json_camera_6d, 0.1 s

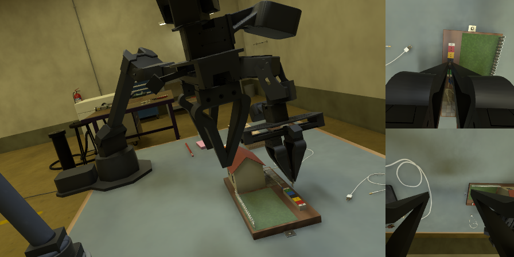R 30 21 315, 24 94 25, -18 -21 96, 66. L 182 86 506, 23 97 9, -97 23 -6, 4. Camera 1109, -22 -95 -24
{"right": {"position": [0.030, 0.021, 0.315], "rotation": [-0.954, 0.275, -0.119, -0.181, -0.211, 0.961], "gripper": 0.066}, "left": {"position": [0.182, 0.086, 0.506], "rotation": [0.075, 0.075, -0.994, -0.971, 0.234, -0.056], "gripper": 0.004}}

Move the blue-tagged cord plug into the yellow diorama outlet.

{"right": {"position": [0.030, 0.021, 0.315], "rotation": [-0.954, 0.275, -0.119, -0.181, -0.211, 0.961], "gripper": 0.066}, "left": {"position": [0.182, 0.089, 0.497], "rotation": [0.076, 0.077, -0.994, -0.971, 0.231, -0.057], "gripper": 0.000}}
